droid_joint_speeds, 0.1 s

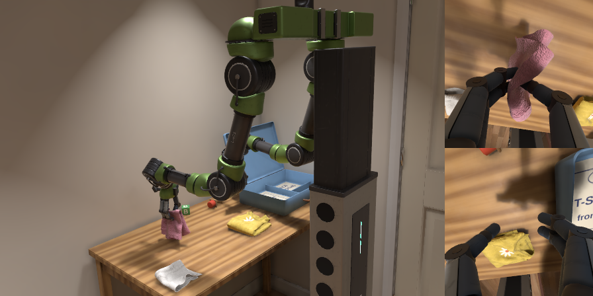R joints 7 12 86 41 -94 96, 550 -204 136, 1 2 -100, -15 -99 -2, 58, tips 0 -38 145, 12 37 147, -12 37 147. L joints 7 12 85 40 -94 95, 546 209 126, 0 0 -100, 14 -99 0, 0, tips 0 6 141, 12 -7 144, -12 -8 144. Torso joints 769. Base. Camera -679 1142 782, 68 -70 -24, -72 -69 -5

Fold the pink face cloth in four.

[0.05, 0.00, 0.00, -0.03, -0.14, -0.12, 0.52, 0.000, 0.000, 0.000, 0.000, 0.000, 0.000, 0.000, 0.000, 0.000, 0.03, 0.06, -0.08, -0.01, -0.17, -0.25, 1.00, 0.000, 0.000, 0.000, 0.000, 0.000, 0.000, 0.000, 0.000, 0.000, 0.000, 0.000, 0.000, 0.00]
